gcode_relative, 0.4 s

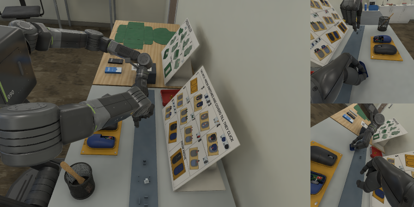R 512 -5 903, 0 1 -100, 21 98 1, 11, tips 15 28 124, 15 65 125, 6 44 75, -10 40 66, -21 39 60. L 460 194 829, -51 -20 -84, -41 91 3, 0, tips 15 -39 124, 17 -54 126, 7 -43 69, -10 -41 61, -21 -40 55. Base. Camera 525 -576 1493, 6 76 -65, 100 -2 7

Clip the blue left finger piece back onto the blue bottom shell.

T1 G91 G1 X0.0 Y0.0 Z0.0 A0.0 B0.0 C0.0 S11.3
T2 G91 G1 X-5.0 Y0.8 Z2.3 A3.4 B-8.0 C-2.0 S0.0
